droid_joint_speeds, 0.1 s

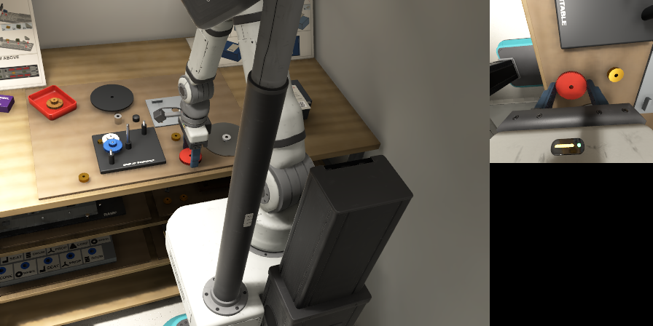R joints -15 26 140 1 15 -77, 387 86 23, 0 0 -100, 100 1 0, 59. Torso joints 480. Base. Camera -541 402 981, 63 -33 -70, -34 -93 13

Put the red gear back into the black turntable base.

[0.00, 0.01, -0.01, 0.00, 0.00, 0.01, 0.57, 0.000, 0.000, 0.000, 0.00]
